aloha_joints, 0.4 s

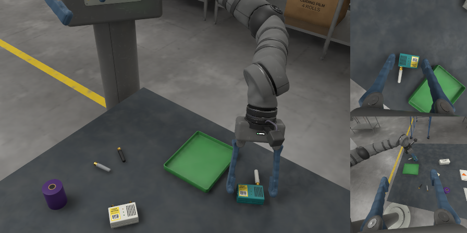R joints 70 48 -31 140 -126 99 1, 422 -87 366, 50 65 -57, 80 -60 2, 124. L joints 66 30 -62 69 -146 89 -13, 733 212 32, 36 -14 -92, -35 -94 0, 80. Camera 1153 -84 653, -74 20 -65, 26 97 1
[1.154, 0.527, -1.074, 1.213, -2.540, 1.549, -0.235, 0.64, 1.225, 0.843, -0.535, 2.446, -2.198, 1.730, 0.013, 1.00]

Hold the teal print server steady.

[1.144, 0.512, -1.073, 1.185, -2.542, 1.523, -0.236, 0.64, 1.225, 0.843, -0.535, 2.446, -2.197, 1.730, 0.012, 1.00]
